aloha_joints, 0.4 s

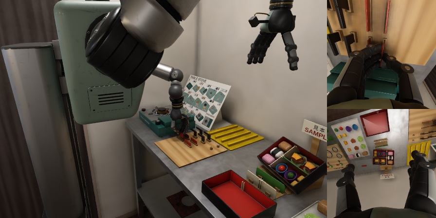R joints 140 13 -126 88 -72 49 67, 550 -102 1334, 0 0 -100, 0 100 0, 126, tips 0 -75 145, 23 74 147, 0 74 147, -23 74 147. L joints 52 65 -77 108 -68 -25 134, 441 355 908, 11 2 -99, -98 -15 -11, 0, tips 0 9 144, 23 -6 147, 0 -7 146, -23 -6 146. Torso joints 887. Base. Camera 8 -621 1432, 31 89 -34, 94 -34 -3
[0.903, 1.139, -1.338, 1.877, -1.191, -0.445, 2.335, 0.00, 0.000, 0.009, 0.144, 0.023, -0.006, 0.147, 0.000, -0.007, 0.146, -0.023, -0.006, 0.146, 2.442, 0.229, -2.199, 1.529, -1.253, 0.853, 1.162, 1.00, 0.000, -0.075, 0.145, 0.023, 0.074, 0.147, 0.000, 0.074, 0.147, -0.023, 0.074, 0.147, 0.887, 0.000, 0.000, 0.000]

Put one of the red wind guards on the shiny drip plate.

[1.014, 1.267, -1.230, 1.936, -1.378, -0.298, 2.442, 0.00, 0.000, -0.006, 0.137, 0.023, 0.002, 0.143, 0.000, -0.001, 0.143, -0.023, 0.002, 0.143, 2.442, 0.228, -2.199, 1.528, -1.253, 0.854, 1.162, 1.00, 0.000, -0.075, 0.145, 0.023, 0.074, 0.147, 0.000, 0.074, 0.147, -0.023, 0.074, 0.147, 0.887, 0.000, 0.000, 0.000]
